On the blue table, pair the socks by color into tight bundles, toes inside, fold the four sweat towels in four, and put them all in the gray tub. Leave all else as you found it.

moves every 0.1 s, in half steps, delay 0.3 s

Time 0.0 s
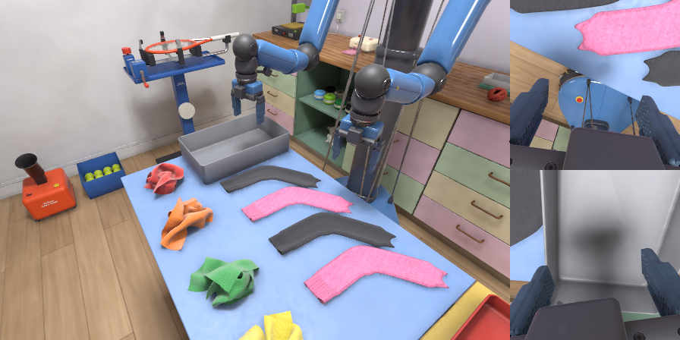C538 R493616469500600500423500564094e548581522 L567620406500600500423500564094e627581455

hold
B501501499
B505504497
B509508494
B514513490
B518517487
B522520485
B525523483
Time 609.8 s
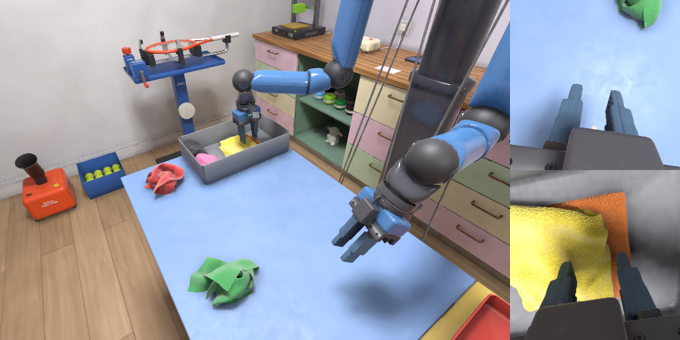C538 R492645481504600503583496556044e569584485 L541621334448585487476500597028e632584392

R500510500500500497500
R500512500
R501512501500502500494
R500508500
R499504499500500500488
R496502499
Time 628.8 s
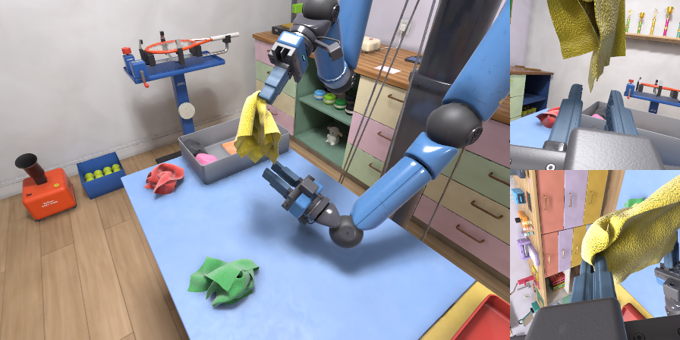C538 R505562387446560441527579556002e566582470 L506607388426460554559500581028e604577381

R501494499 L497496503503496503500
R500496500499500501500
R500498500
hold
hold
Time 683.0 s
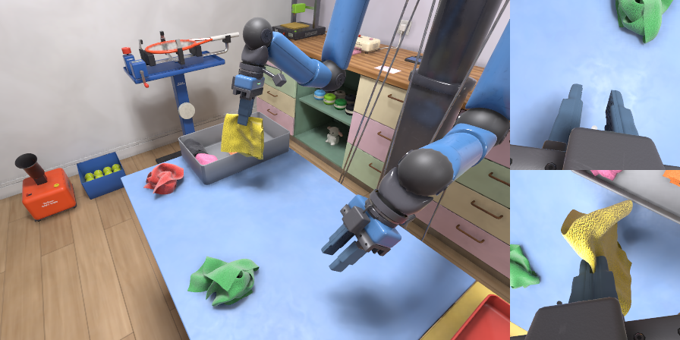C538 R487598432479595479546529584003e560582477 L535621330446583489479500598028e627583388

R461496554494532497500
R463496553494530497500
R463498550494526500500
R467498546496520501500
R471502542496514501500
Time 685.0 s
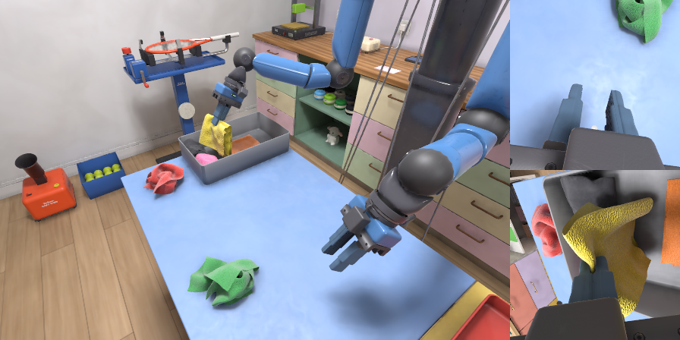C538 R464619464450580467567559545003e573584485 L535621330446583489479500598028e627583388

R500498500499500501500
hold
hold
R497504497494500506500
R496510496490500513500
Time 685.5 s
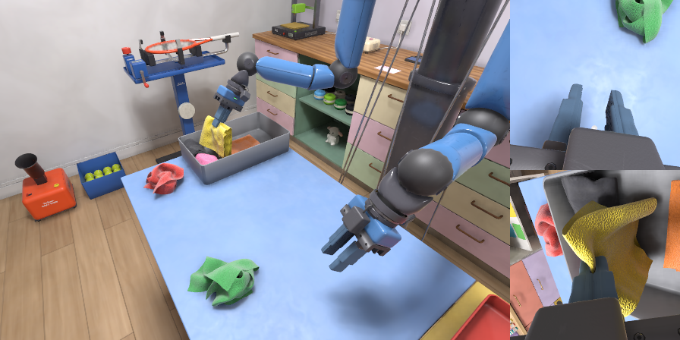C538 R464620464449579466565561544003e574584485 L535621330446583489479500598028e627583388

R496514496488502516500
R497518494488502516500
R499520496492500511500
R503522500
R504520504499500501500
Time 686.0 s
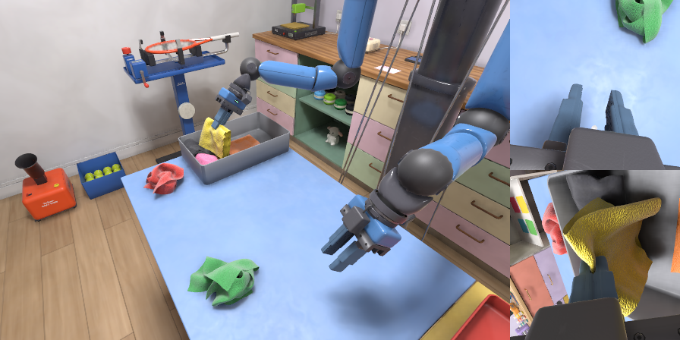C538 R463623463442571461560570539003e578584485 L535621330446583489479500598028e627583388

R510520507
R516516510500500500500
R519512512501500499500
R520510514504500496500
R521508512503500494500
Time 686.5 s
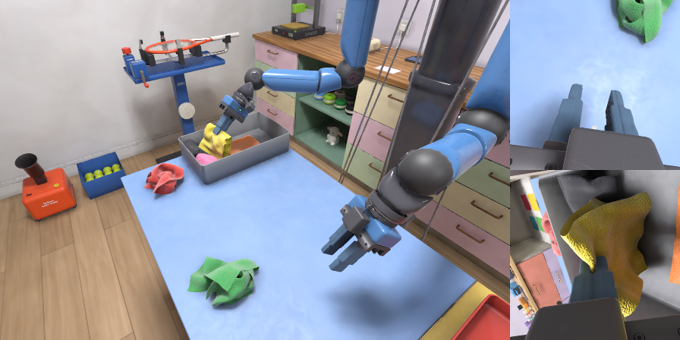C538 R465629464439568459557573537003e581584485 L535621330446583489479500598028e627583388

R520504514503500494500
R520504514504500493500
R519504512505500491500
R519504512505500491500
R516502510504500493500
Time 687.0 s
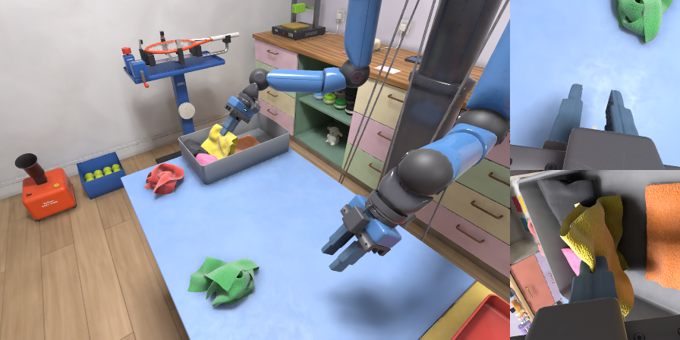C538 R470631468443572461560569540003e584584485 L535621330446583489479500598028e627583388

R511502508504500496500
R506500506503500497500
hold
hold
hold
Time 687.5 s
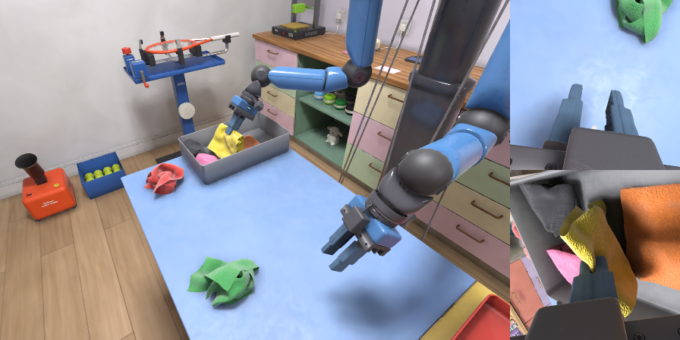C538 R475632470448577465564563543003e585584485 L535621330446583489479500598028e627583388

hold
R506500503501500499500
R511502508501500496500
R514504511503500494500
R517506511505500491500
R517506511505500491500
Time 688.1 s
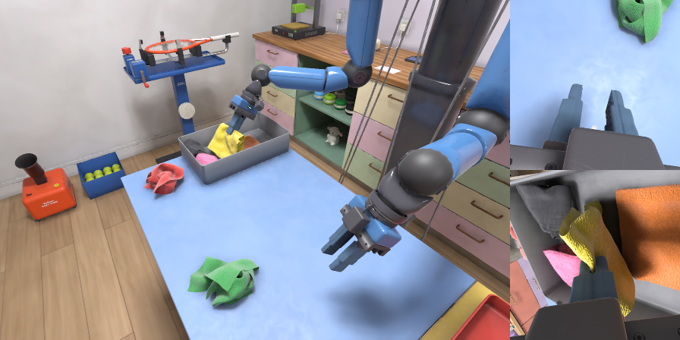C538 R476632472449579465566561544003e585584484 L535621330446583489479500598028e627583388

R517506511507500493500
R519508512507500493500
R519512512505500491500
R519514512505500489500
R519514512507500490500
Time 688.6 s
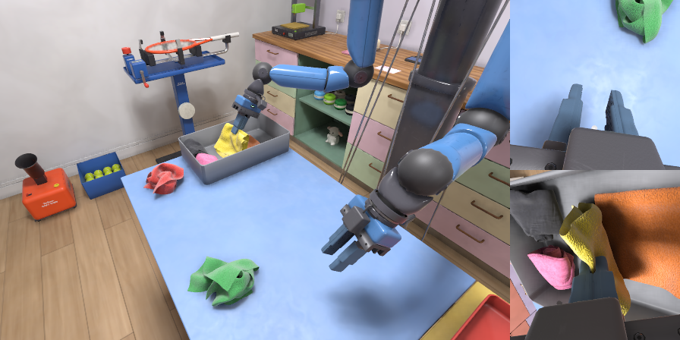C538 R480634475455584470570554547003e586583484 L535621330446583489479500598028e627583388

R516514510505500491500
R516516510505500491500
R513514510505500491500
R513514507505500491500
R510514507505500491500
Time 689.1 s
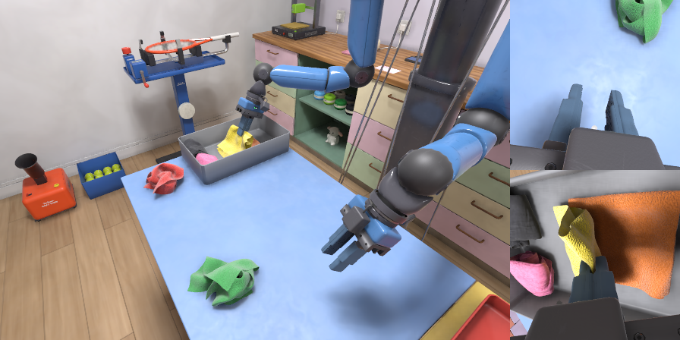C538 R485638478462589474574545550003e587583484 L535621330446583489479500598028e627583388

R509512505
R506506503503500497500
hold
hold
hold
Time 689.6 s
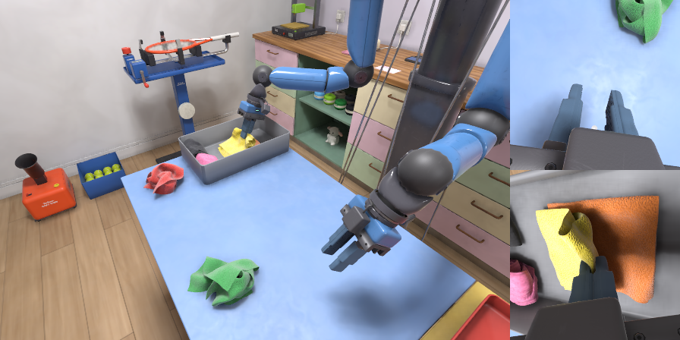C538 R488641479468592478576539552003e586584484 L535621330446583489479500598028e627583388

R503502503501500499500
R506506506503500494500
R510510507504502493500
R510510507504502493500
R510512507505500491500
R507512507505500491500
R506510506504500493500
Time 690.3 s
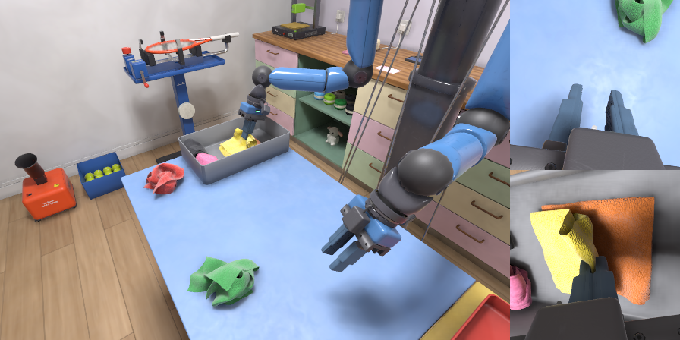C538 R489643481472594481578534552003e586584484 L535621330446583489479500598028e627583388

R504508504504500496500
R504504501503500497500
hold
R500500500
hold
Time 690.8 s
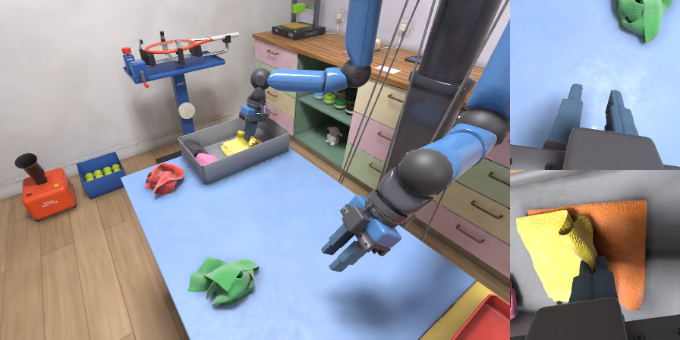C538 R491646482476596484580528553003e584584485 L535621330446583489479500598028e627583388

R500500500500500500510
R501500501501500499504
R503500503503500497506
hold
R504498501501500496506
R504498501503500494500
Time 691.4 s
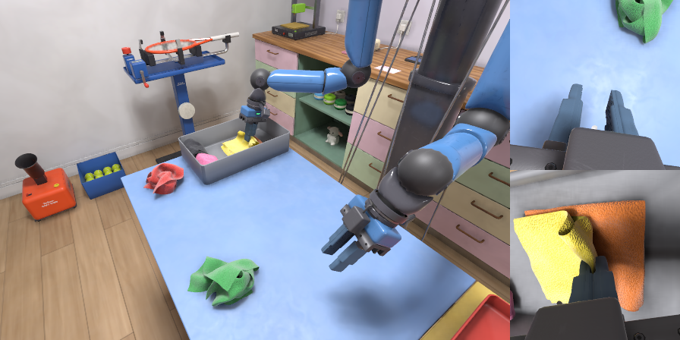C538 R491646482478596485580527554013e584584485 L535621330446583489479500598028e627583388

R503498503504500496513
R504498504503500494500
R504498504503500494505
R506498503506500494500
R507496504504500493500
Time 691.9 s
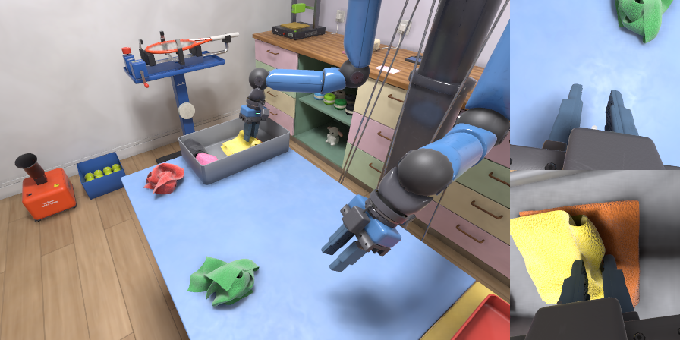C538 R492646483482598488581522554019e582584485 L535621330446583489479500598028e627583388

R510492507505500491500
R513490510508500489505
R516484510508500486500
R517478511507500487500
R510472507505498491500
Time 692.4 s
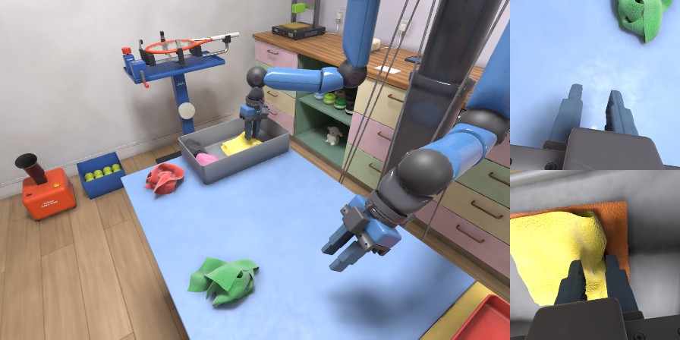C538 R495644484490599493583512555029e580584485 L535621330446583489479500598028e627583388

R503466503504496496500
R500454500503496497500
R499446499501496499500
R497446492499492501500
R497450483497488503500
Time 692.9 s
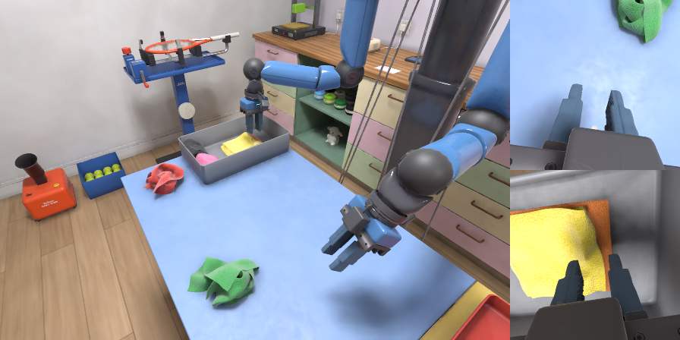C538 R497635486497600498582504557029e578584485 L535621330446583489479500598028e627583388

R494452469497482506500
R492452456497476509500
R492452448496474510500
R492456445495474511500
R492464451496478510500
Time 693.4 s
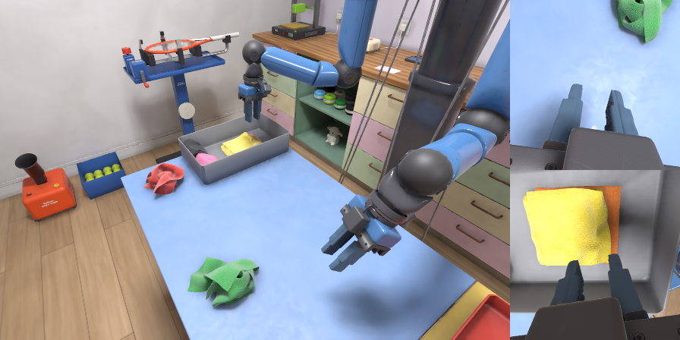C538 R495619478492600495571509570029e576584485 L535621330446583489479500598028e627583388

R495472462497482506500
R497486480497490503500
hold
R500500500
hold
